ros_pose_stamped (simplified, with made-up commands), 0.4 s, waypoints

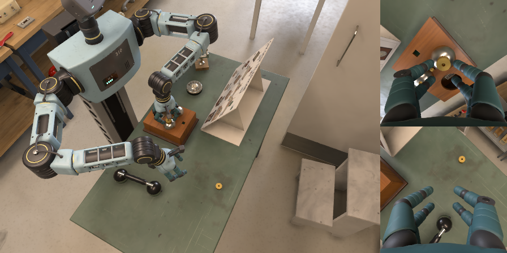R 547 -136 1004, 23 35 -91, 83 -56 0, 36, tips 19 -26 131, 19 26 131, -19 26 131, -19 -27 131. L 348 25 974, 0 0 -100, -57 -82 1, 34, tips 19 25 131, 19 -25 131, -19 -24 131, -19 24 131. Base. Camera 877 -399 1953, -36 39 -85, 78 62 -5
right_pose: {position: {x: 0.5465, y: -0.1364, z: 1.0040}, orientation: {x: -0.864, y: -0.456, z: -0.189, w: 0.101}}
right_gripper: {position: 0.0365}
right_thumb: {thumb_x: 0.0187, thumb_y: -0.0264, thumb_z: 0.1309}
right_index: {index_x: 0.0186, index_y: 0.0263, index_z: 0.1308}
right_middle: {middle_x: -0.0186, middle_y: 0.0263, middle_z: 0.1312}
right_ring: {ring_x: -0.0186, ring_y: -0.0266, ring_z: 0.1308}
left_pose: {position: {x: 0.3484, y: 0.0247, z: 0.9741}, orientation: {x: 0.955, y: -0.297, z: -0.001, w: 0.003}}
left_gripper: {position: 0.0335}
left_thumb: {thumb_x: 0.0188, thumb_y: 0.0248, thumb_z: 0.1307}
left_index: {index_x: 0.0186, index_y: -0.0249, index_z: 0.1313}
left_middle: {middle_x: -0.0186, middle_y: -0.0241, middle_z: 0.1309}
left_ring: {ring_x: -0.0186, ring_y: 0.0242, ring_z: 0.1309}
base: {forward: 0.0000, left: 0.0000, turn_left: 0.000}

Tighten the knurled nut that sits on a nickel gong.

right_pose: {position: {x: 0.5465, y: -0.1363, z: 1.0043}, orientation: {x: -0.864, y: -0.456, z: -0.189, w: 0.101}}
right_gripper: {position: 0.0363}
right_thumb: {thumb_x: 0.0187, thumb_y: -0.0266, thumb_z: 0.1308}
right_index: {index_x: 0.0186, index_y: 0.0262, index_z: 0.1309}
right_middle: {middle_x: -0.0186, middle_y: 0.0267, middle_z: 0.1312}
right_ring: {ring_x: -0.0186, ring_y: -0.0270, ring_z: 0.1309}
left_pose: {position: {x: 0.3471, y: 0.0054, z: 0.9747}, orientation: {x: 0.967, y: 0.256, z: 0.000, w: 0.002}}
left_gripper: {position: 0.0331}
left_thumb: {thumb_x: 0.0188, thumb_y: 0.0246, thumb_z: 0.1307}
left_index: {index_x: 0.0186, index_y: -0.0246, index_z: 0.1312}
left_middle: {middle_x: -0.0186, middle_y: -0.0245, middle_z: 0.1309}
left_ring: {ring_x: -0.0186, ring_y: 0.0245, ring_z: 0.1309}
base: {forward: -0.0001, left: 0.0001, turn_left: 0.000}
